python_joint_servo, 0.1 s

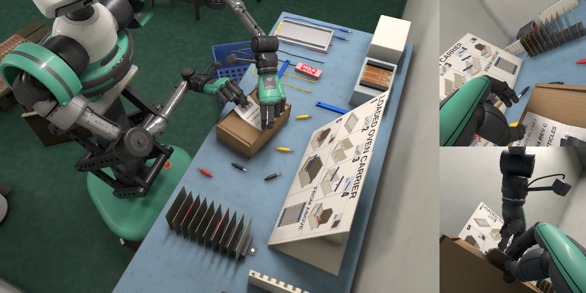R joints 52 -3 -90 86 -58 -106 86, 490 105 90, 87 -26 -42, 40 -12 91, 0, tips 15 39 124, 24 50 125, 7 50 125, -10 42 56, -22 42 51. L joints 82 46 -76 93 96 -43 -21, 579 58 104, 13 -23 -96, -49 83 -26, 38, tips 15 -20 125, 24 -73 126, 7 -73 125, -10 -41 66, -21 -40 60. Torso joints 237. Base. Camera 759 -618 961, -25 51 -82, 91 41 -3
right.servo_j([0.909, -0.059, -1.564, 1.509, -1.020, -1.847, 1.503])
right.gripper.move(0.000)
right.move_thumb(0.015, 0.039, 0.124)
right.move_index(0.024, 0.050, 0.125)
right.move_middle(0.007, 0.050, 0.125)
right.move_ring(-0.010, 0.042, 0.056)
right.move_little(-0.022, 0.042, 0.051)
left.servo_j([1.429, 0.800, -1.321, 1.625, 1.673, -0.755, -0.366])
left.gripper.move(0.038)
left.move_thumb(0.015, -0.020, 0.125)
left.move_index(0.024, -0.073, 0.126)
left.move_middle(0.007, -0.073, 0.125)
left.move_ring(-0.010, -0.041, 0.066)
left.move_little(-0.021, -0.040, 0.060)
torso.move(0.237)
base.move(0.000, 0.000, 0.000)

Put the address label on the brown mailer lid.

right.servo_j([0.909, -0.057, -1.564, 1.514, -1.021, -1.848, 1.501])
right.move_thumb(0.016, 0.054, 0.119)
right.move_index(0.022, 0.043, 0.122)
right.move_middle(0.005, 0.044, 0.121)
right.move_ring(-0.011, 0.042, 0.057)
left.servo_j([1.411, 0.801, -1.324, 1.623, 1.668, -0.741, -0.376])
left.move_thumb(0.015, -0.021, 0.124)
left.move_middle(0.006, -0.072, 0.125)
